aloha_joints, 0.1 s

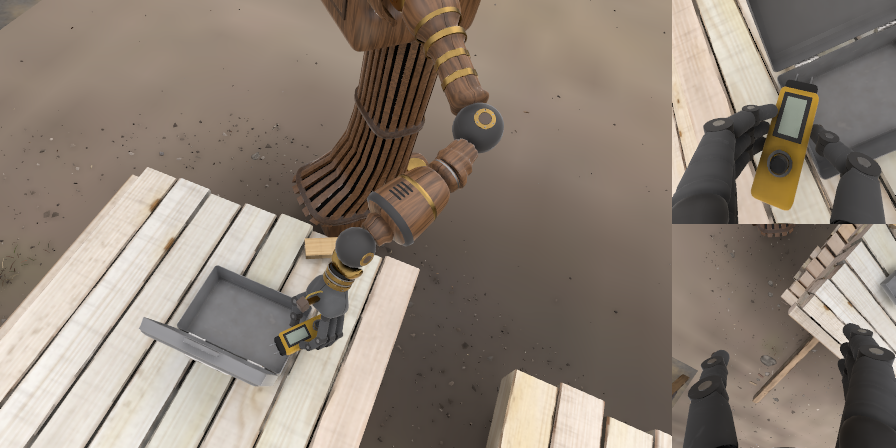R joints 111 -22 6 8 -116 -66, 668 21 1345, 0 0 -100, 0 100 0, 126, tips 0 -75 145, 23 74 147, 0 74 147, -23 74 147. L joints -12 73 75 65 -41 96, 500 757 903, 49 27 -83, 30 -95 -13, 44, tips 0 38 145, 23 -16 145, 0 -23 147, -23 -26 147. Torso joints 799. Camera 652 1060 1853, -28 -47 -84, -92 39 9
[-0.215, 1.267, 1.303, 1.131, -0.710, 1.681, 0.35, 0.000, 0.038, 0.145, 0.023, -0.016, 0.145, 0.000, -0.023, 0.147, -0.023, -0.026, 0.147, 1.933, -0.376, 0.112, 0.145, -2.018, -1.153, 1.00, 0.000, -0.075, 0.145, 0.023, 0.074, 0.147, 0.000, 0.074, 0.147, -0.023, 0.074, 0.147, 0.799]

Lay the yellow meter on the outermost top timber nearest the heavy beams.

[-0.317, 1.333, 1.326, 1.060, -0.681, 1.954, 0.23, 0.000, 0.015, 0.140, 0.023, -0.011, 0.143, 0.000, -0.006, 0.141, -0.023, -0.013, 0.143, 1.932, -0.376, 0.113, 0.145, -2.018, -1.154, 1.00, 0.000, -0.075, 0.145, 0.023, 0.074, 0.147, 0.000, 0.074, 0.147, -0.023, 0.074, 0.147, 0.799]
